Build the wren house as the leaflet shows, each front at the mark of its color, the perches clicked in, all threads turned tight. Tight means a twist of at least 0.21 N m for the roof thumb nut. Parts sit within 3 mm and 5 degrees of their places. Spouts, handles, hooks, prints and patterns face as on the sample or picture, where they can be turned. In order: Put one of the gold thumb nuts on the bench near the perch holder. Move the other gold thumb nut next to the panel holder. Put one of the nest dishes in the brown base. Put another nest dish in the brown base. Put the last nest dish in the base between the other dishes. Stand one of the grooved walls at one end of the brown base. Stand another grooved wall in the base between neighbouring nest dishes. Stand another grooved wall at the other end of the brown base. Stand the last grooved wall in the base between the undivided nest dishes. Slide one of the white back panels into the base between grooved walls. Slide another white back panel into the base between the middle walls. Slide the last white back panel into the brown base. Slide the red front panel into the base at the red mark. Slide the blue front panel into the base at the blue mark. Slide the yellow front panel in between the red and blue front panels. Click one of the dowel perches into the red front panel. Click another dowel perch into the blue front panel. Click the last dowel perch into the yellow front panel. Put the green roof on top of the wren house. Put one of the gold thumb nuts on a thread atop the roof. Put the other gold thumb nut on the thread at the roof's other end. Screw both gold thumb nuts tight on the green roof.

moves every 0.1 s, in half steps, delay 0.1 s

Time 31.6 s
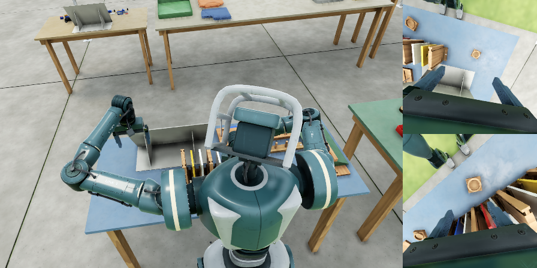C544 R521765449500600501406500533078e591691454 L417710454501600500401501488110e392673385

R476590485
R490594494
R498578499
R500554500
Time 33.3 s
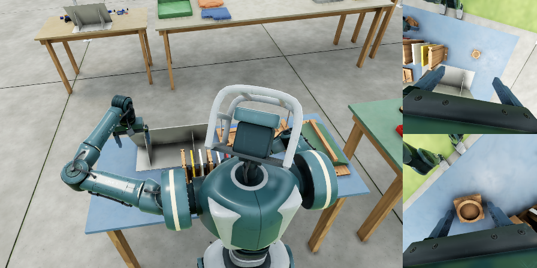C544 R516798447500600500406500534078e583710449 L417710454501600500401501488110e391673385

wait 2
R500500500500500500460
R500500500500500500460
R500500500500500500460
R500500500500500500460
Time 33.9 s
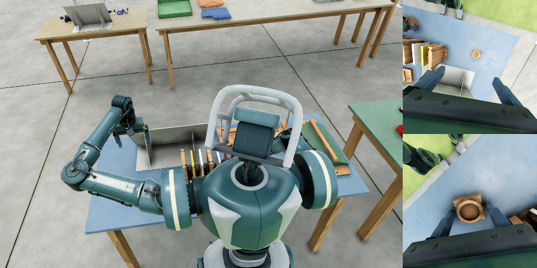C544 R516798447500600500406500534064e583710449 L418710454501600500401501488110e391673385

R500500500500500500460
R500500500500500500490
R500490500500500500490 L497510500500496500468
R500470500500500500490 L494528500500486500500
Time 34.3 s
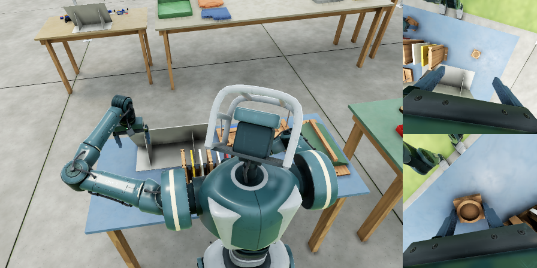C544 R516798447500600500406500534057e583709450 L417710454501600501401501488110e391673385

R502442501 L492556501500474500500
R504410501500502500500 L489588501500460500500
R512394505500500500500 L484608500500450500500
R522394511 L482612500500446500500
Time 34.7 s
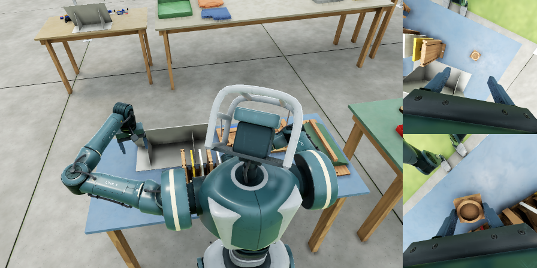C544 R517783447499600500406499534057e588700453 L415725454501600500406501465078e391677382

R538400520498494499500e547430507 L483612501500446500500
R551406526498486499500 L483614501503448500500
R563414531500480500500 L483614501503448500500e502520507
R575422536500480500500 L483612501500448500500
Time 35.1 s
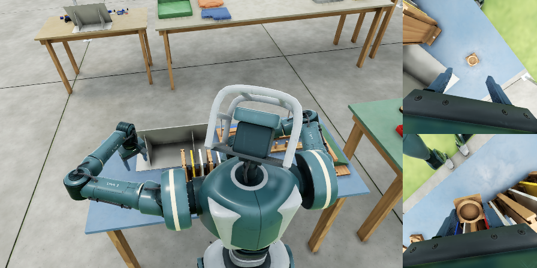C544 R526761451499600500404499527057e601685452 L411751455501600500428501430078e391683383

R581424542501480498500 L485612502500446500500
R582426543500480497500 L483612501500446500500
R582424543498480499500 L483608501502450501500
R581426542498480499500 L486594501502456501500
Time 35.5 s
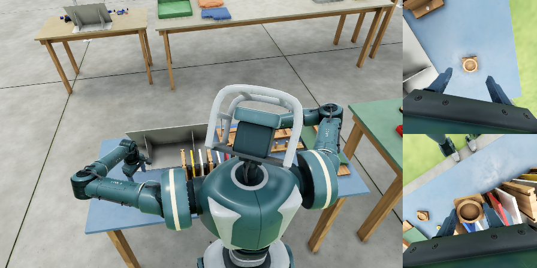C544 R544744460499600500401499512057e618676445 L407776455501600500462500408078e393690388

R582426543501480498500 L490576499500464500500
R582426543501480498500 L492552501501474498500
R579430540500480500500 L494530500503486500500
R572436536500482500500 L497514500502494501500
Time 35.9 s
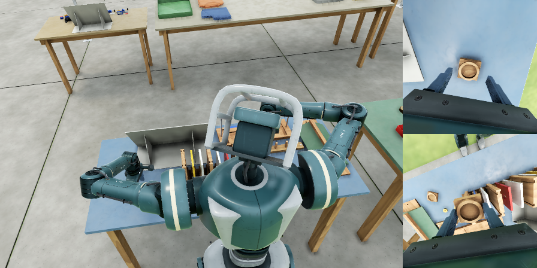C544 R562728469499600501400499496057e631671435 L405790455501600501486501401078e395695391

R557450529500486497500 L500504500
R537466522500490497500 L500500500500500500500
R521480513 L500500500
R509490505
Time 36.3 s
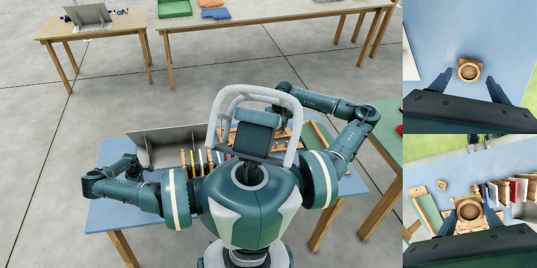C544 R573718475499600500401499486057e634669432 L405792455501600501487501401078e395696392

R504498501
hold
hold
hold
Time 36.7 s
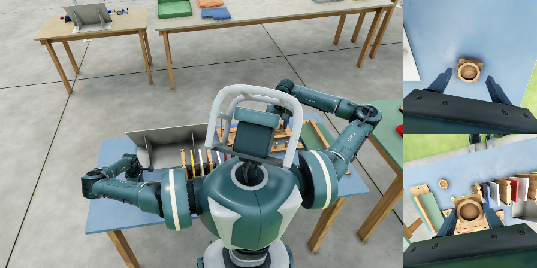C544 R574717475499600500401499487057e634669432 L405792455501600501487501401078e395696392

hold
L497514503
L496528507
L498532506
L499528502
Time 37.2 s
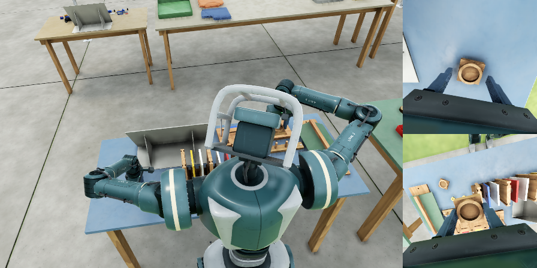C544 R574717475499600500401499487057e634669432 L405796456501600501487501401078e397698394

L498518499
L500508500e503498508
hold
L502500501
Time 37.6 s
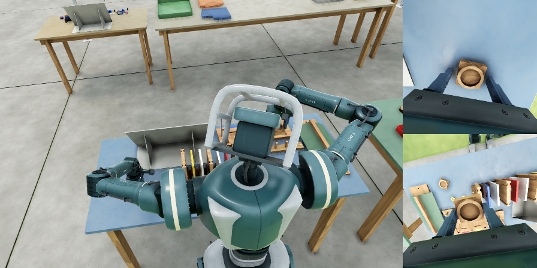C544 R574717475499600500401499487057e634669432 L405799456501600501487501401078e398699395

hold
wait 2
L500500497
L501502496
hold
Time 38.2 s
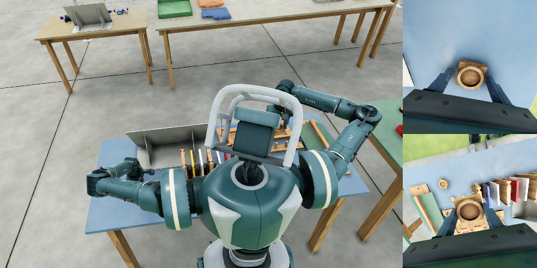C544 R574717475499600500401499487057e634669432 L405799456501600501487501401078e397699395

L501500498500500500460
L500500500500500500460
L500500500500500500460
L500500500500500500460
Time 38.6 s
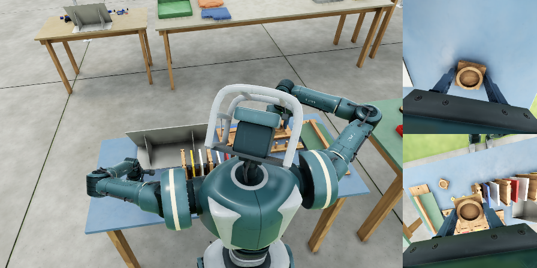C544 R574717475499600500401499487057e634669432 L405799456501600501487501401058e397699395

L500500500500500500460
L500500500500500500490
L500496500500500500490
L500480500500500500490
L506460502
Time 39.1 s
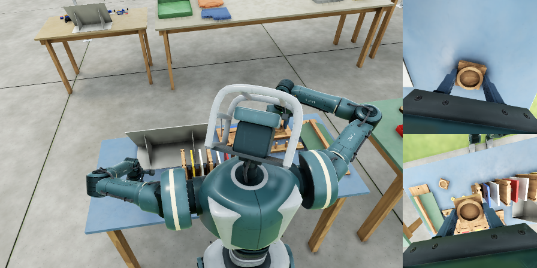C544 R574717475499600500401499487057e634669432 L405798455501600501487501401057e397698394

L530436508500496500500
L553418515500494500500
L572412518498492499500
L581414520498490499500
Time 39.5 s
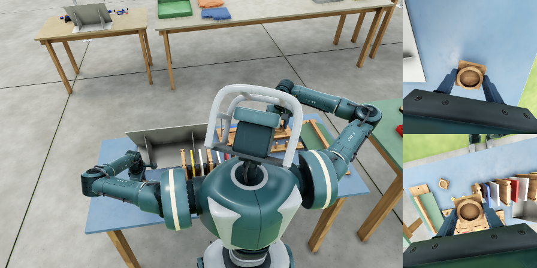C544 R574717475499600500401499487057e634669432 L413783458501600501490501400057e395692393

L585416521500490500500
L585414521500490500500
L585416521500492500500e515472537
L584418523500492500500
